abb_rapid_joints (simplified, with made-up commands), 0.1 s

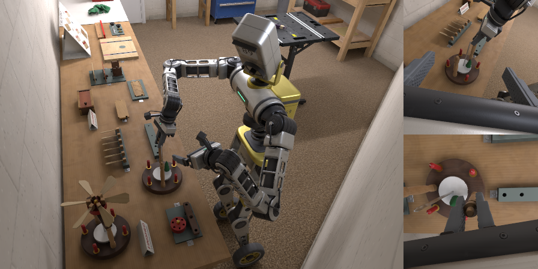R joints 85 22 -85 102 -111 86 68, 469 -21 170, 32 7 -95, 21 -98 0, 18. L joints 31 43 12 118 101 -95 156, 404 216 337, 32 -82 -47, -93 -37 0, 110. Torso joints 469. Base. Camera 636 944 1101, -26 -70 -67, -95 31 5
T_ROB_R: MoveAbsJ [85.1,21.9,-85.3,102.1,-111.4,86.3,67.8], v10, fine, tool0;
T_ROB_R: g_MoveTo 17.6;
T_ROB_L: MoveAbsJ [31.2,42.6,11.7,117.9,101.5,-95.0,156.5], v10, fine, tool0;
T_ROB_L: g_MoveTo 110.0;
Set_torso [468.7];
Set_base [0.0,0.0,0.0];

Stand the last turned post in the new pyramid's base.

T_ROB_R: MoveAbsJ [84.5,21.9,-85.7,102.0,-112.1,85.8,67.9], v30, fine, tool0;
T_ROB_R: g_MoveTo 0.0;
